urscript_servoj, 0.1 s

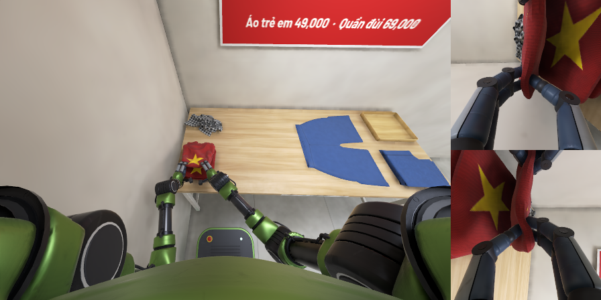R joints -42 -2 92 -6 -58 12, 512 127 934, 80 51 -31, 26 17 95, 2, tips 0 -12 146, 12 7 147, -12 7 148. L joints 11 -20 108 12 -57 -22, 510 243 931, 94 -12 -31, -31 4 -95, 2, tips 0 12 145, 12 -8 148, -12 -8 147. Torso joints 746. Base. Head 0 57. Camera 102 1 1738, 54 0 -84, 0 -100 0
servoj([-0.7373, -0.0398, 1.6004, -0.1065, -1.0091, 0.2015]) # right
rq_move(250) # right
set_thumb([0.000, -0.012, 0.146]) # right
set_index([0.012, 0.007, 0.147]) # right
set_middle([-0.012, 0.007, 0.148]) # right
servoj([0.1924, -0.3545, 1.8768, 0.2014, -0.9999, -0.3862]) # left
rq_move(250) # left
set_thumb([0.000, 0.012, 0.145]) # left
set_index([0.012, -0.008, 0.148]) # left
set_middle([-0.012, -0.008, 0.147]) # left
set_torso([0.746])
set_base([0.000, 0.000, 0.0000])
set_head([-0.0002, 1.0009])

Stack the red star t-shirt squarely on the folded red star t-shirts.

servoj([-0.7766, -0.0753, 1.5424, -0.1485, -0.8917, 0.2689]) # right
rq_move(255) # right
set_thumb([0.000, 0.021, 0.125]) # right
set_index([0.012, -0.020, 0.132]) # right
set_middle([-0.012, -0.022, 0.131]) # right
servoj([0.2165, -0.3980, 1.8114, 0.2568, -0.8691, -0.4567]) # left
rq_move(255) # left
set_thumb([0.000, -0.019, 0.126]) # left
set_index([0.012, 0.020, 0.131]) # left
set_middle([-0.012, 0.018, 0.132]) # left
